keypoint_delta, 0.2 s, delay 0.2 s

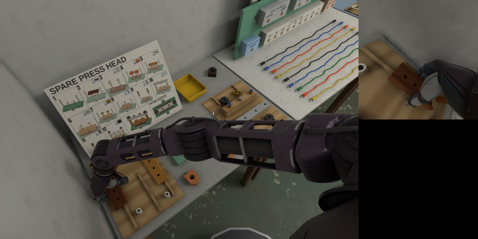R -262 719 227, 21 97 14, -79 26 -55, 62, tips 13 2 105, 18 77 106, 3 77 105, -10 77 102, -23 78 91. Base. Camera 741, -5 81 58, 100 6 0

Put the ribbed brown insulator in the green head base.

R500503499494501496506497505t500503500i500496500m500495500r500495500l500496501 B500500500
